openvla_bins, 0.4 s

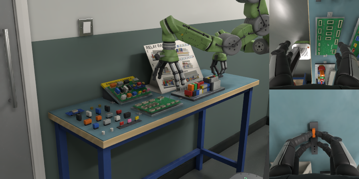R 575 -111 2111, 0 96 29, 68 21 -70, 3, tips 18 -10 146, 18 9 146, -18 16 147, -18 -15 147. L 158 -44 1446, 1 96 29, -66 -22 72, 126, tips 18 74 147, 18 -74 147, -18 -74 147, -18 74 147. Base. Camera 545, -1 -96 -29

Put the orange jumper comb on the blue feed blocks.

128 121 126 128 128 128 0 128 128 128 128 128 128 128 128 128 128 128 128 128 128 128 128 128 128 255 128 128 128 128 128 128 128 128 128 128 128 128 128 128 128
